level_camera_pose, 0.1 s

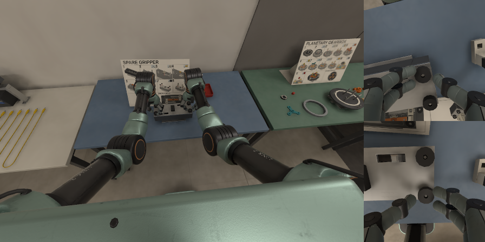R 49 625 495, 0 100 0, 99 0 13, 24, tips 0 -21 145, 12 20 146, -12 20 146. L -160 625 474, 0 100 1, -99 0 16, 24, tips 0 21 145, 12 -20 146, -12 -20 146. Base. Camera 1530, 0 84 54, 100 0 0
R512656374500600500599500513024t500500500i500500500m500500500 L460656368500600501401500516024t500500500i500500500m500500500 B500500500

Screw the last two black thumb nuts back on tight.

R512656373500600500581500558026t500499501m500501501 L460656368500600500405500468027t500501501m500499500
